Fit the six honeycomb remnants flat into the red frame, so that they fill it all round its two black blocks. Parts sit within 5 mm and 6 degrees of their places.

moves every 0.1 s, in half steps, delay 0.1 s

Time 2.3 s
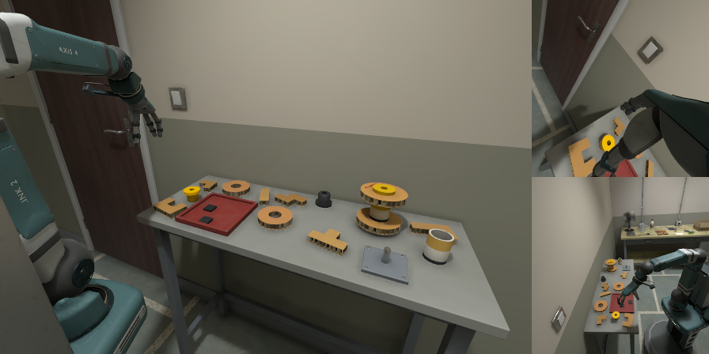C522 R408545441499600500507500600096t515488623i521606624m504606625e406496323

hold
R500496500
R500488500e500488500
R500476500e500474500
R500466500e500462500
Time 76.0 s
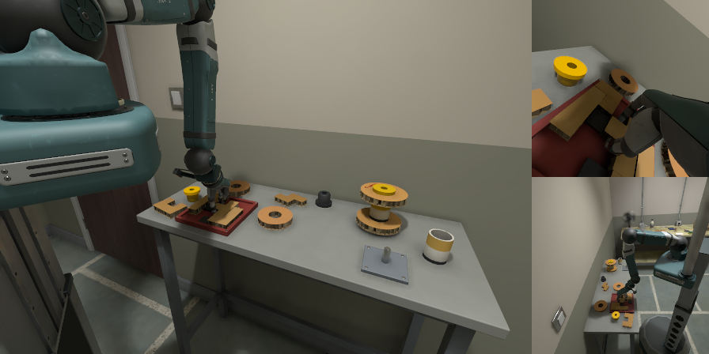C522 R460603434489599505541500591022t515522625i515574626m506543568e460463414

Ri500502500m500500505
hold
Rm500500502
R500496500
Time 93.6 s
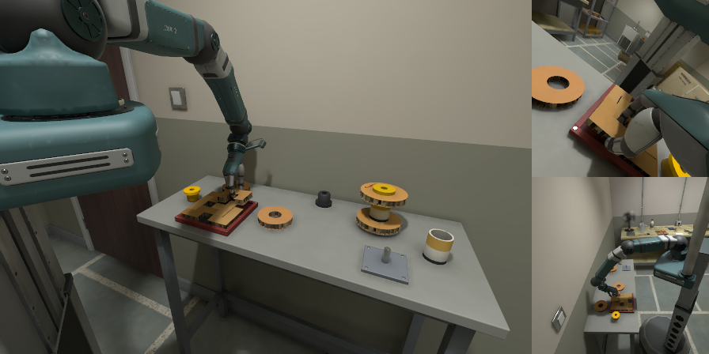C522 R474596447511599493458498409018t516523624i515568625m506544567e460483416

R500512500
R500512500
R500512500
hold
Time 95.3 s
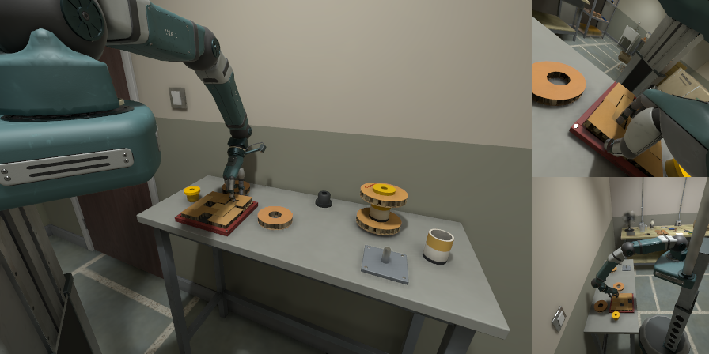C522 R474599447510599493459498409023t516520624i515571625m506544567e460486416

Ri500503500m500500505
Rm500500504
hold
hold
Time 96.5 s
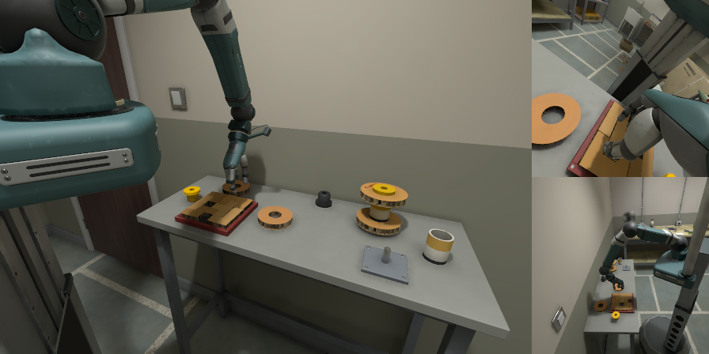C522 R480582431515599507452513413029t515516624i515577626m506543574e465456410

R522480398522520490500
R517486409517518492500
R513494434511514494500
R506498461506508496500
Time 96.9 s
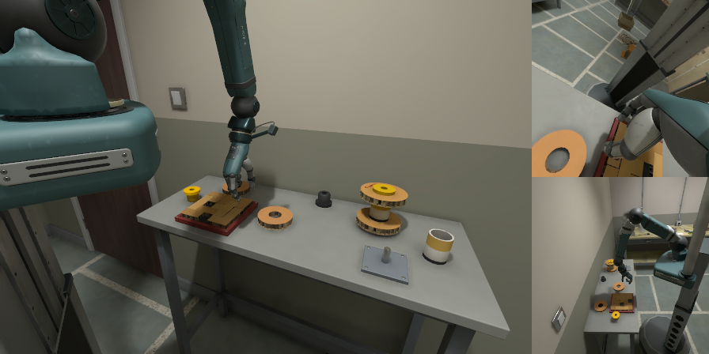C522 R485578411523595519442530424029t516516624i515577626m506543574e471438397

R501498483
hold
R497500501500500500500
hold
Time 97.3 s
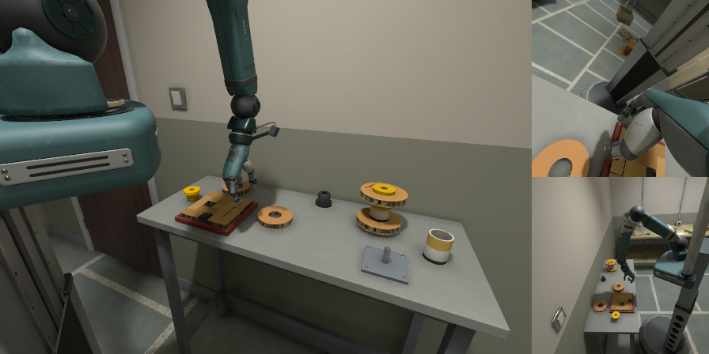C522 R486577407525595521441532426029t516516624i515577626m506543574e472435394

hold
hold
hold
hold
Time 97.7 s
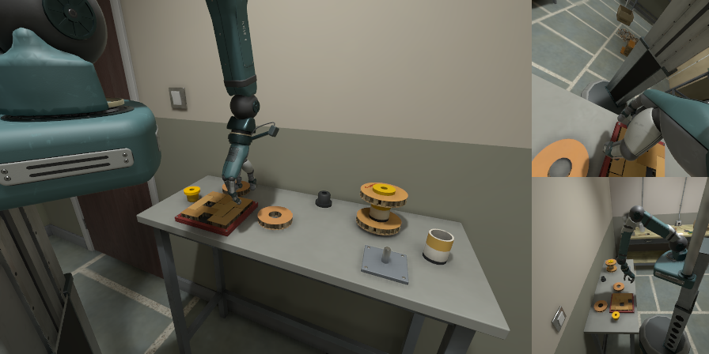C522 R485577407525595521441532426029t516516624i515577626m506543574e472435395

hold
hold
hold
hold
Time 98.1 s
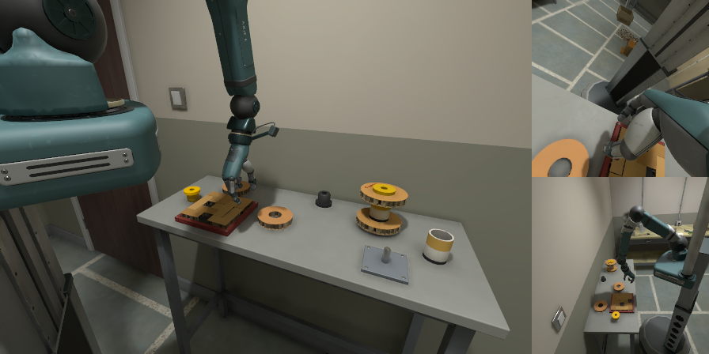C522 R485577408525595521441532426029t516516624i515577626m506543574e472436395

hold
hold
hold
hold
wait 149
done
